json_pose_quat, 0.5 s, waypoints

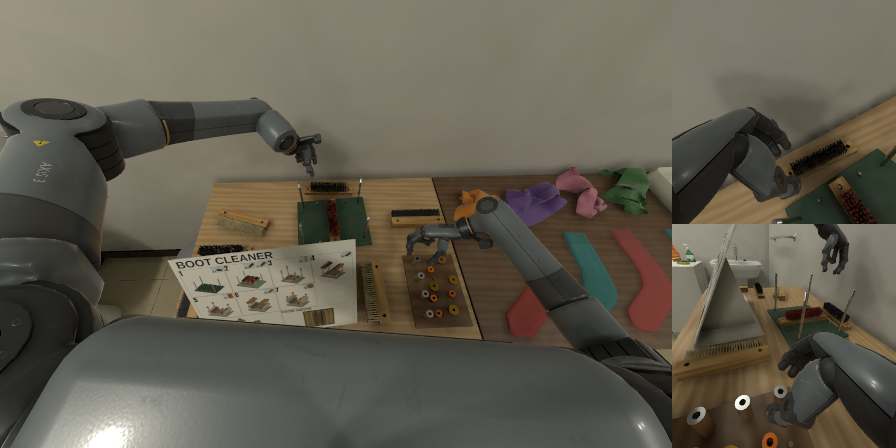R 403 -239 79, -46 26 -85, 49 87 0, 49, tips 17 14 124, 26 79 125, 6 79 125, -13 40 67. L 656 125 180, -10 -24 -97, -99 -10 12, 38, tips 17 -19 124, 26 -73 125, 6 -74 125, -13 -40 67. Base. Head 4 60. Camera 117 4 741, 50 3 -87, 7 -100 0
{"right": {"position": [0.403, -0.239, 0.079], "rotation": [0.264, -0.244, -0.930, -0.071], "gripper": 0.049, "thumb": [0.017, 0.014, 0.124], "index": [0.026, 0.079, 0.125], "middle": [0.006, 0.079, 0.125], "ring": [-0.013, 0.040, 0.067]}, "left": {"position": [0.656, 0.125, 0.180], "rotation": [0.122, 0.739, -0.661, 0.044], "gripper": 0.038, "thumb": [0.017, -0.019, 0.124], "index": [0.026, -0.073, 0.125], "middle": [0.006, -0.074, 0.125], "ring": [-0.013, -0.040, 0.067]}, "base": [0.000, 0.000, 0.000], "head": [0.070, 1.048]}

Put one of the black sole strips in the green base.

{"right": {"gripper": 0.050, "ring": [-0.013, 0.041, 0.066]}, "left": {"position": [0.687, 0.096, 0.134], "rotation": [0.049, 0.737, -0.673, 0.017], "gripper": 0.028, "thumb": [0.017, -0.023, 0.124], "index": [0.026, -0.070, 0.125], "middle": [0.006, -0.070, 0.125], "ring": [-0.013, -0.040, 0.068]}}
